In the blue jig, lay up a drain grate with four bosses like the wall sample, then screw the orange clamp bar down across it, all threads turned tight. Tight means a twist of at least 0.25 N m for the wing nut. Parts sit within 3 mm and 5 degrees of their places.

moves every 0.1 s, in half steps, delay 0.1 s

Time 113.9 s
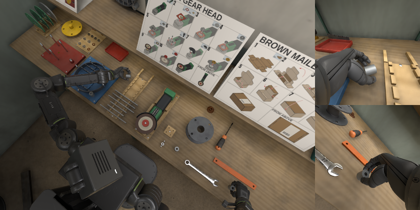C570 R603738225500600500549500587017t513524604i521554605m506553605r492536547l482535542e537708157 L454748394561579494491500400039t512487604i520435606m505435605r492467555l482467550e362690340

Lt500495500i500506500m500506500
Lt500496500i500506500m500506500
Lt500496500i500506500m500505500
Lt500496500i500506500m500506500
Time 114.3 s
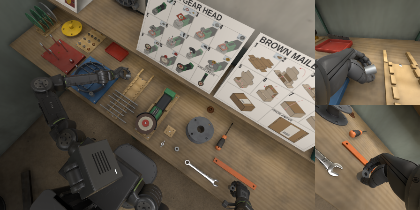C570 R603738225500600500549500587017t513524604i521554605m506553605r492536547l482535542e537708157 L454748394561579495491500400026t512480604i520443606m506442605r492467555l482467550e362690340

Lt500499500i500501500m500506500
Li499503500m500501500
Lt501490498i499506498m499503498r500499499l500500499
Lt502481495i499510497m499507497r500500498l500500498
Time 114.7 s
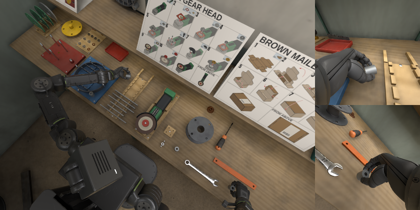C570 R603738225500600500549500587017t513524604i521554605m506553605r492536547l482535542e537708157 L454748394561579495491500400022t512480605i520446606m506446606r492467555l482467550e362690340

Lt503476492i498512496m499510496r500500497
Ll501500498
Lt503477492i498513495m499511495r500500498l501500498
Lt502481494i499512496m500510496r500500498
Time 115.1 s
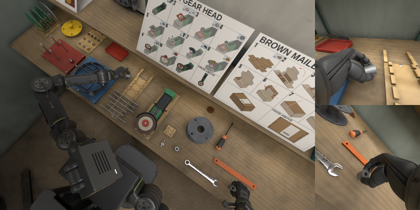C570 R603738225500600500549500587017t513524604i521554605m506553605r492536547l482535542e537708157 L455748394561579495491500400019t512477604i520446606m505446605r492467553l482467548e362690340

Lt502484495i499510497m500508497r500500498l500500498
Lr500500498l500500498
Lr500500498
Lr500499498l500500498
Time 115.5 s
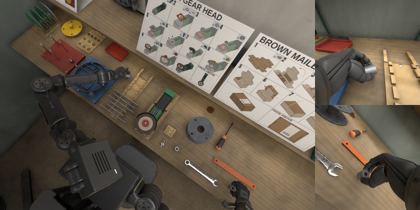C570 R603738225500600500549500587017t513524604i521554605m506553605r492536547l482535542e537708157 L454748394561579494491500400019t512478604i521447606m506446605r492467550l482467545e362690340

L498496498
L498478498
L496460497500502500500
L492448490501506506500r500499499l500499499
L484450477504510513500
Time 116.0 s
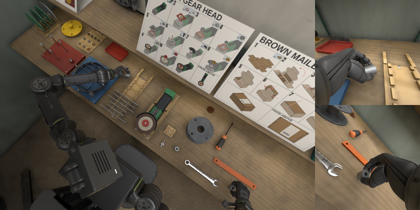C570 R603738225500600500549500587017t513524604i521554605m506553605r492536547l482535542e537708157 L454745394561579494491500400019t512478604i521447606m506446605r492466548l482467544e362689339

L473464460506518524500t502481495i498511497m499509497
L466480446506524530500t502479493i498512496m499510496r499499499l500499500
L464490444509528536500t503477492i498513496m499511496
L468496447511530537500
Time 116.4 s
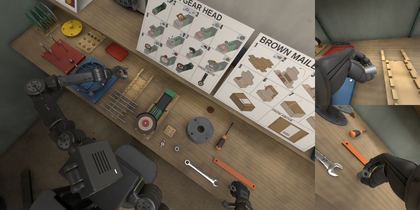C570 R603738225500600500549500587017t513524604i521554605m506553605r492536547l482535542e537708157 L451740389552585492483501401019t512478604i520447606m505446605r492465547l482466543e358688336

L475498459517532538500
L483498470519532536500
Rt503520493 L493498484524530535500
L501498496526528534500e518486514
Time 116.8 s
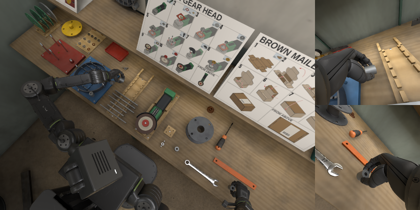C570 R603738225500600500549500587017t513524604i521554605m506553605r492536547l482535542e537708157 L446740381530595493465504407019t512478604i521447606m505446606r491464547l482465543e355688333

L507498503528528532500
L511498508530528532500
L512500511531528530500
L512500511531528530500
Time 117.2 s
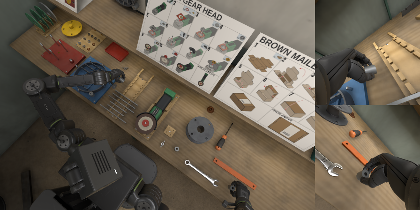C570 R603738225500600500549500587017t514524604i521554605m506552605r492536547l482535542e537707157 L446740382512599505449510414019t512478604i521447606m505446606r491464547l482465543e358686336

L512500511531528530500
L512498511531528528500
L512500511531528528500e525486517
L510500510531528528500
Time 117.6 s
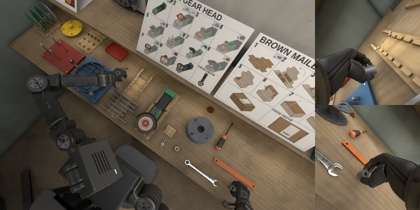C570 R603738225500600500549500587017t514524604i521554605m506552605r492536547l482535542e537707157 L448740385498598521435514426019t512478604i521447606m505446606r491464547l482465543e362685339

L510500512531528530500
L510500510531528530500e522502514
L510502512531528530500
L510502510531528530500
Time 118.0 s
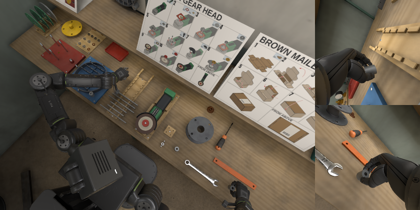C570 R603738225500600500549500587017t514524604i521554605m506552605r492536547l482535542e537708157 L450741387487591538422514439019t512478604i521447606m505446606r491464547l482465543e365683342

L510502510531528530500
L510502510531528528500
L510502510531528528500
L508504512531528528500
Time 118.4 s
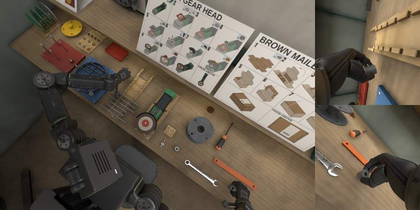C570 R603738225500600500549500587017t514524604i521554605m506552605r492536547l482535542e537708157 L452741390479581556412509454019t512478604i521447606m505446606r491464547l482465543e368684344

L508510510529526528500e513514509
L507516507524522523500e515514509
L503516505515514515500e509514506
L500508502509508508500
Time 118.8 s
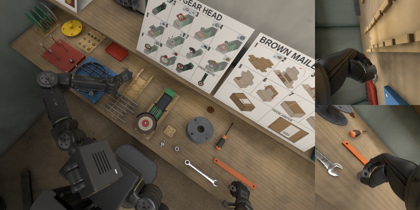C570 R603738225500600500549500587017t514524604i521554605m506552605r492536547l482535542e537708157 L453742392477568570405501468019t512478604i521447606m505446606r491464547l482465543e371685345

L498504500i497513495
Rt501520493m499490495
hold
hold
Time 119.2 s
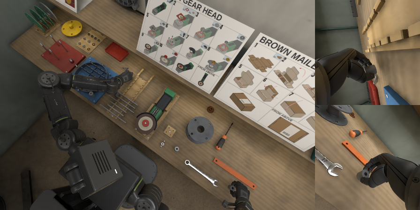C570 R603738225500600500549500587017t513524604i521554605m506552605r492536547l482535542e537708157 L453743392477565572405500470019t512478604i520447606m505446606r491464547l482465543e371686345

L498512500
L498524500
L498530500
L498526500t501482495i499510497m500508497
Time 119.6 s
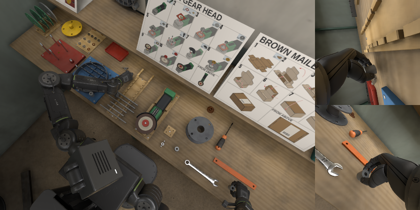C570 R603738225500600500549500587017t513524604i520554605m506552605r492536547l482535542e537708157 L453745392477565572405500470019t512478604i520447606m505447606r491464547l482465543e372687346

L498516498t500494499i500503499m500503499
Lt500501500i500499500m500499500
L498502498t500501500i499498500
Lt500501500i499498500m500498500
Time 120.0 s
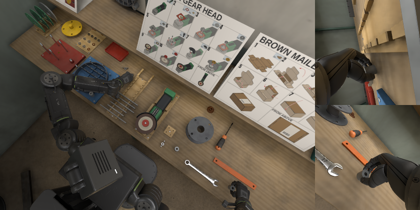C570 R603738225500600500549500587017t513524604i520554605m506552605r492536547l482535542e537708157 L453748392477565572405500470022t512480605i520446606m505446606r491464547l482465543e372688346

Lt500501500i500498500m500497500
Lt500505500i500493500m500494500r500501501l500500501
Lt500508500i500490500m500491500r500502503l501502502
Lt500505500i500493500r500501505l501502504
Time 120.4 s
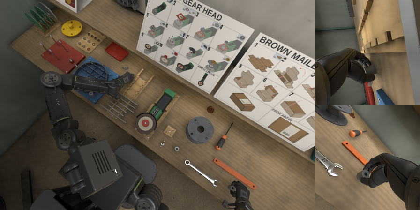C570 R603738225500600500549500587017t513524604i520554605m506552605r492536547l482535542e537708157 L453748392477566572405500470030t512483605i520441606m505441606r491465548l482465543e372688346

Ll500501503
Lt501499500r500500502l500500502
Lr500500502l500500501
Ll500500501
Lr500500502l500500501
Lr500500502l501500501
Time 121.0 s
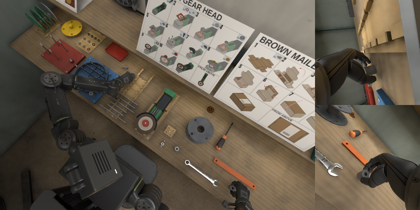C570 R603738225500600500549500587017t513524604i520554605m506552605r492536547l482535542e537708157 L453748392477566572405500470038t513486605i520436606m505435606r491466554l481467548e372688346

Ll501500501
Ll501500501
Ll500500502
hold
L498496500l500500501
L498480500
L496460497
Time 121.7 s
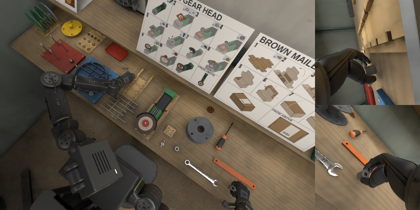C570 R603738225500600500549500587017t513524604i520554605m506552605r492536547l482535542e537708157 L453748392477566572405500470038t513486605i520436606m505435606r491466555l482467550e372688346

L490450490493496497500
L484450479483492493500
L472464468472488488500
L465476461462486485500
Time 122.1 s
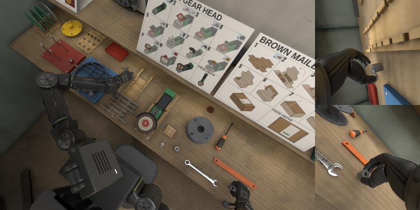C570 R603738225500600500549500587017t513524604i520554605m506552605r492536547l482535542e537708157 L452741390477570568405500467038t513486605i520436606m505435606r491466555l482467550e370686344

L463484458458484484500
L465486461457484481500
Rt500520493 L475488473457484481500
L484490487457482479500
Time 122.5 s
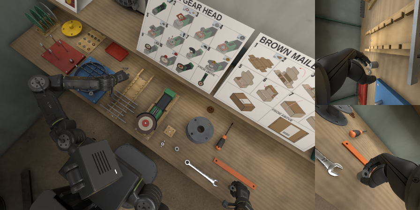C570 R603738225500600500549500587017t513524604i520554605m506552605r492536547l482535542e537708157 L446739383479585549409501460038t513486605i520436606m505435606r491466555l482467550e363685340

L497490506457482479500e500484498
L508490524458482477500e509482506
L519490540458484477500
L527490552460484476500
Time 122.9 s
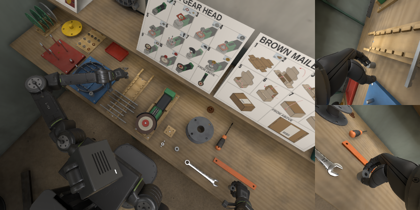C570 R603738225500600500549500587017t512524604i520554605m506553605r492536547l482535542e537708157 L446738384486596526413500451038t513486605i520436606m505435606r491466555l482467550e361684339

L530490557462484476500
L528490554464484477500
Rt503520494i498490497m499489495 L519492538475488483500
L510494520
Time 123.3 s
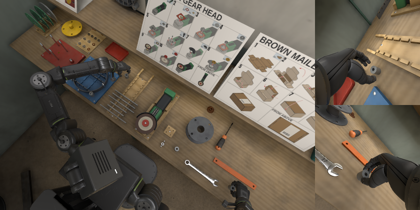C570 R603738225500600500549500587017t512524604i520554605m506553605r492536547l482535542e537708157 L451737392497600504417499444038t513486605i520436606m505435606r491466555l482467550e367682342

hold
hold
hold
hold
L498518500
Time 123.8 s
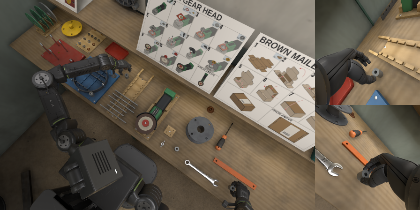C570 R603738225500600500549500587017t513523605i520554605m505552605r492536547l482535542e537708157 L452736393500600500419500442038t513486605i520436606m505435606r491466555l482467550e369682344

L498536498500500498500
L498550498
L498550498
L498536500
